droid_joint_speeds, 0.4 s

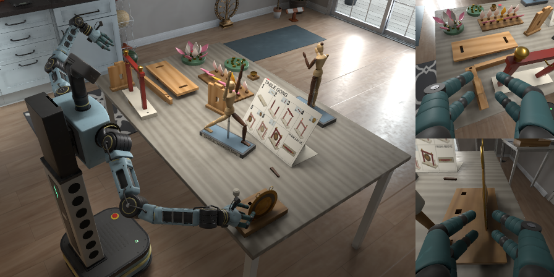R joints 145 130 -112 72 -81 60 -146, 342 -747 85, 88 -12 -47, -13 -99 0, 24, tips 19 -21 130, 19 19 130, -19 19 130, -19 -19 130. L joints 103 80 -65 58 -75 90 -132, 506 577 311, 66 -31 -69, -42 -91 0, 34, tips 18 25 131, 19 -25 131, -19 -25 131, -19 25 131. Torso joints 591. Base. Camera -455 -1384 1266, 53 58 -62, 75 -66 1

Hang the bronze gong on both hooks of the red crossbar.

[0.17, -0.14, -0.30, -0.20, 0.07, -0.15, -0.07, 0.77, 0.000, -0.014, 0.006, 0.000, 0.022, 0.008, 0.000, 0.022, 0.008, 0.000, -0.024, 0.008, 0.00, 0.00, 0.00, 0.00, 0.00, 0.00, 0.00, 0.69, 0.000, 0.000, 0.000, 0.000, 0.000, 0.000, 0.000, 0.000, 0.000, 0.000, 0.000, 0.000, 0.000, 0.000, 0.000, 0.000]
